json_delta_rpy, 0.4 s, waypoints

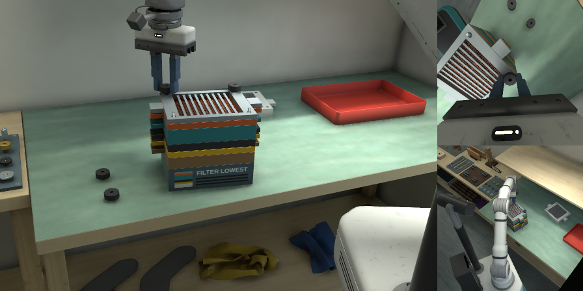R 382 535 976, 0 0 -100, 39 92 0, 26. Camera -539 426 1302, 90 0 -45, 1 -100 3

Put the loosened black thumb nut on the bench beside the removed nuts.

{"arm": {"position": {"x": 0.3, "y": -0.9, "z": 0.8}, "rotation": {"roll": 0.1, "pitch": 0.0, "yaw": 47.5}, "grip": 0.17}}
